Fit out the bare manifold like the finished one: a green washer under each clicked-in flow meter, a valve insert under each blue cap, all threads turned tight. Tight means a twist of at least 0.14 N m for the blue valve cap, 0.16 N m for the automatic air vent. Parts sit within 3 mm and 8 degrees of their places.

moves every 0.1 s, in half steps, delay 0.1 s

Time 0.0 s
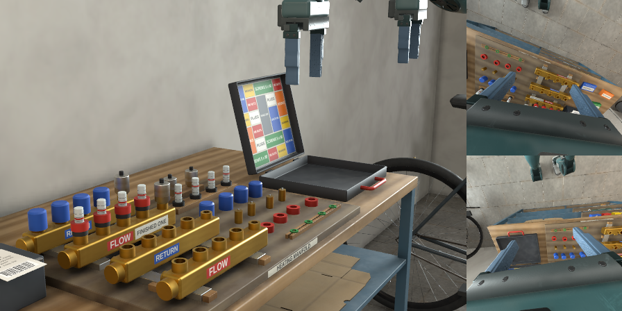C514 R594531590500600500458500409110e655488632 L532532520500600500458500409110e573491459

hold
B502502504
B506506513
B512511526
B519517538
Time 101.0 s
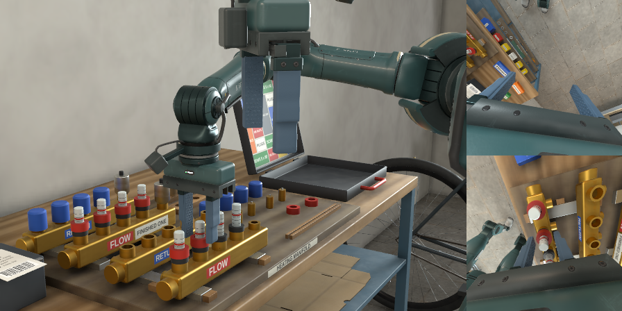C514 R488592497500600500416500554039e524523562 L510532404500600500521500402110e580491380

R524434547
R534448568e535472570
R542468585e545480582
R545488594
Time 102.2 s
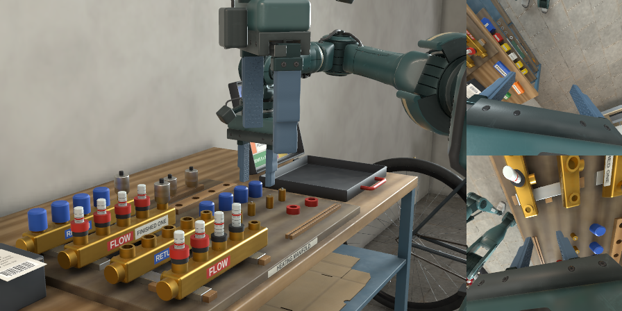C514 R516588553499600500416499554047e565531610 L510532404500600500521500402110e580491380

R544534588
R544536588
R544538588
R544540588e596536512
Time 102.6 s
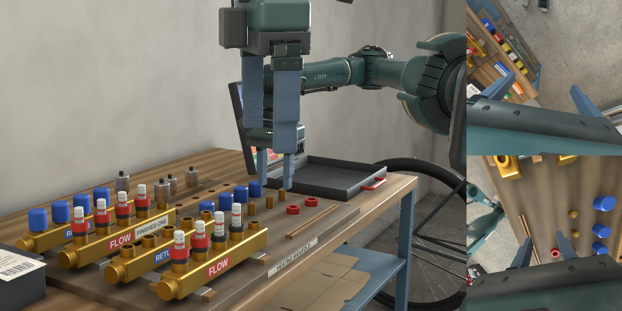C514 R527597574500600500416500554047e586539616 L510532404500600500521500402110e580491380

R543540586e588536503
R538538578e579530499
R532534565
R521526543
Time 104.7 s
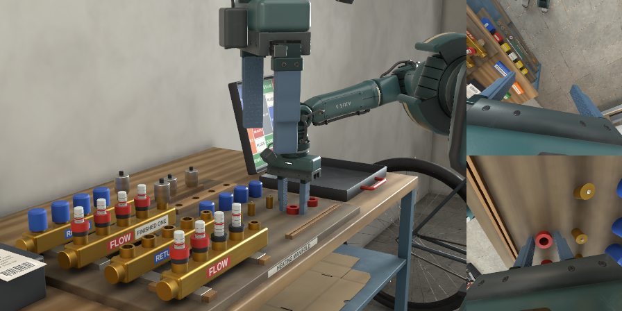C514 R535615592500600500416500554035e604545616 L510532404500600500521500402110e580491380

hold
hold
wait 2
R495486489
R488470477
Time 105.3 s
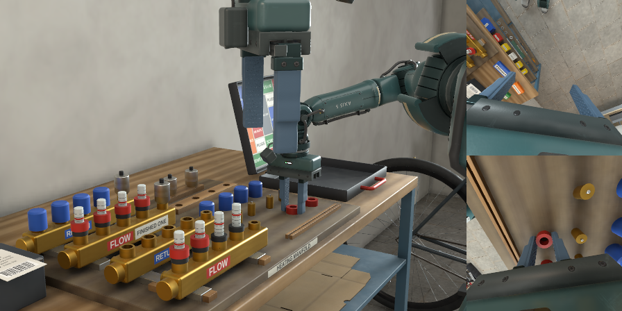C514 R535614591500600500416500554030e604545616 L510532404500600500521500402110e580491380

R476458453
R466452429
R462452418
R459454413
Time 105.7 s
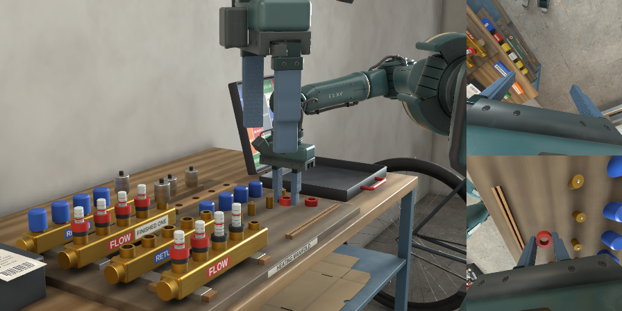C514 R528604577500600500416500554030e591541617 L510532404500600500521500402110e580491380

R458456411
R458458411
R458460411
R458462411e405456459
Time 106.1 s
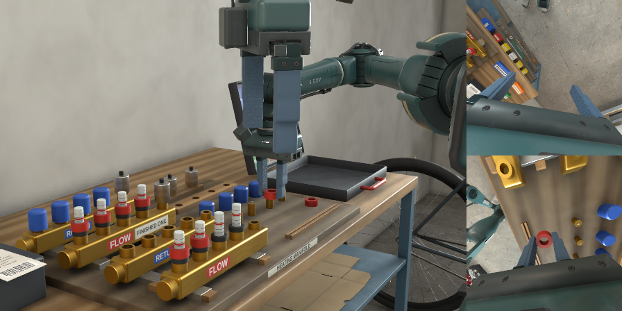C514 R519595558501600500416500554030e570534612 L510532404500600500521500402110e580491380

R457464409e407450451
R457464409e416450446
R456466408e418462438
R457466409e427464434
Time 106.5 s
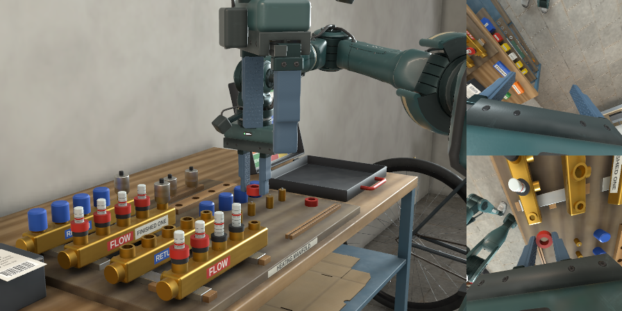C514 R508586535501600500416501555030e550523600 L510532404500600500521500402110e580491380

R457468407
R456470408
R458478408
R462486418
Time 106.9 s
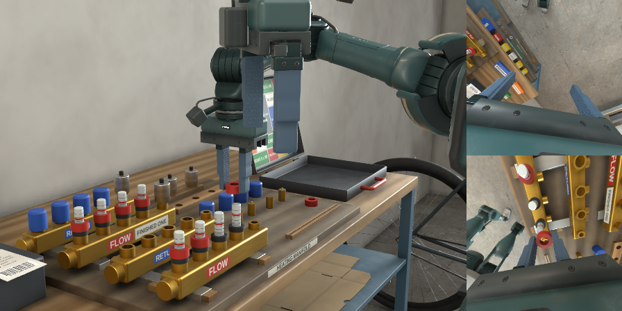C514 R499580515501600500416501555030e536517582 L510532404500600500521500402110e580491380

R472498442
R485508467
R493510485
R498508497
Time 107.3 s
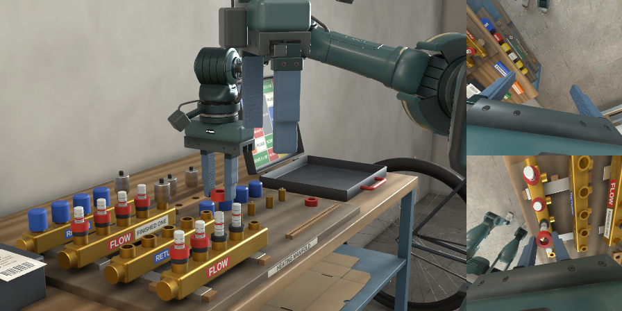C514 R496581508501600500416500555030e531517574 L510532404500600500521500402110e580491380

hold
R499502503
hold
hold
R500500500
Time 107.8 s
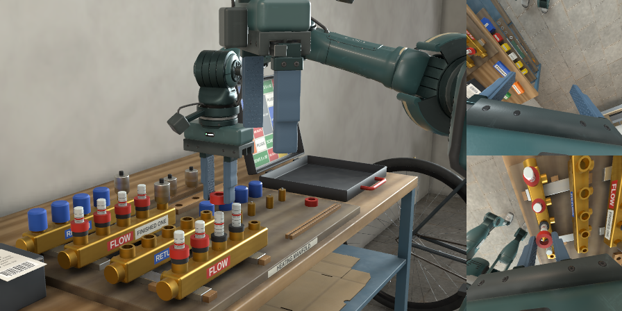C514 R496582509501600500416500555030e531517574 L510532404500600500521500402110e580491380

hold
R500502500
R500512500
R501522497
R501530497
R500534500
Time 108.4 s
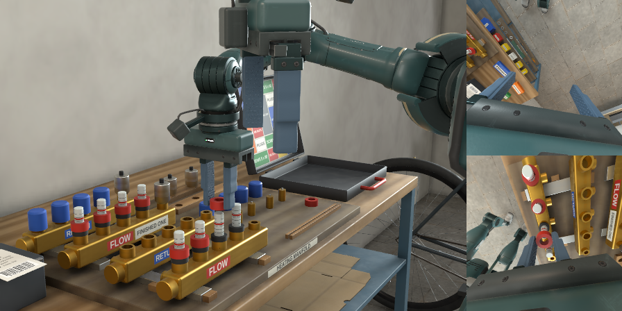C514 R496587508501600500416500555030e530519574 L510532404500600500521500402110e580491380

R498534501
R498534501
R500534500
R500532500499500503500e497508499
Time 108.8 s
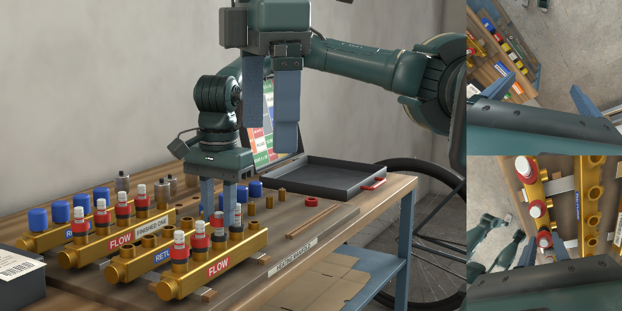C514 R496594508501600500416500555030e529522573 L510532404500600500521500402110e580491380

R500522500e498500497
R500510500e499500498
hold
hold
hold
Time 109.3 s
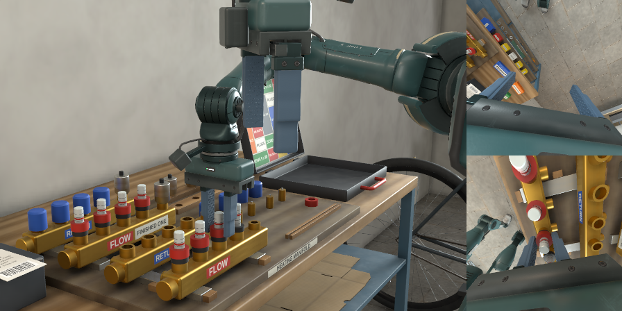C514 R496597508500600500416500554030e529523573 L510532404500600500521500402110e580491380

R500502500502500499510
R500500500502500499508
R500500500500500500500
hold
hold
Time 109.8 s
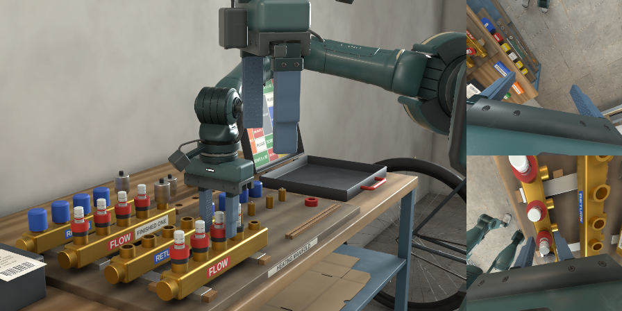C514 R496597508500600500416500554038e529523573 L510532404500600500521500402110e580491380

hold
hold
R502474503
R506450510500500500509
R517436527
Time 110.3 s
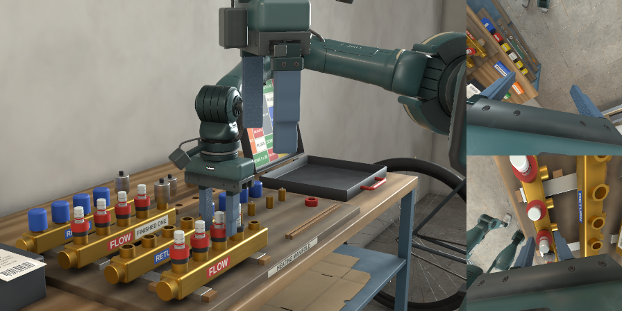C514 R496591509500600500416500555040e530520575 L510532404500600500521500402110e580491380

R527436549
R536450572
R546470587
R548488595
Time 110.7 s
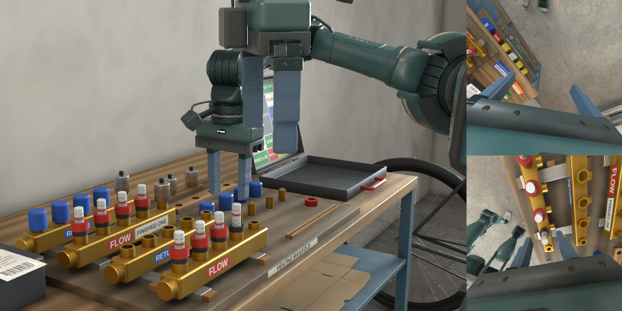C514 R504580524499600500416500554047e541518589 L510532404500600500521500402110e580491380

R550500594
R552510597
R549516596
R549522596
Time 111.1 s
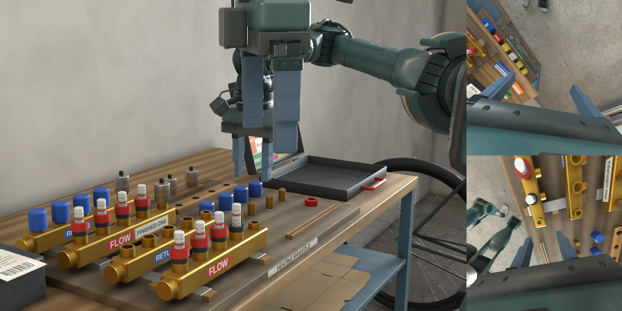C514 R514581542499600500416500554047e559526606 L510532404500600500521500402110e580491380

R549524592
R550528594
R550530594
R549532592e605558518
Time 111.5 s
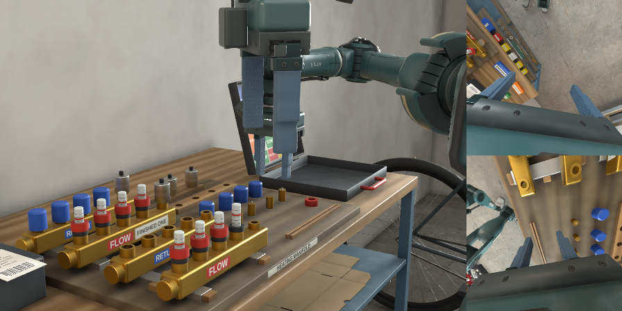C514 R526588565499600500416500554047e582537616 L510532404500600500521500402110e580491380

R548534590501500497500
R547536589
R548538590
R547538589e590534487
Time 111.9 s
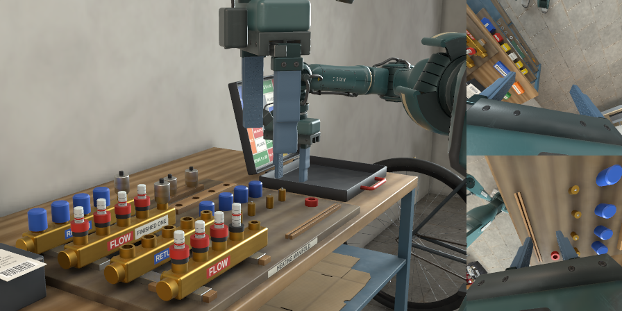C514 R535594582500600499416500554047e604548616 L510532404500600500521500402110e580491380

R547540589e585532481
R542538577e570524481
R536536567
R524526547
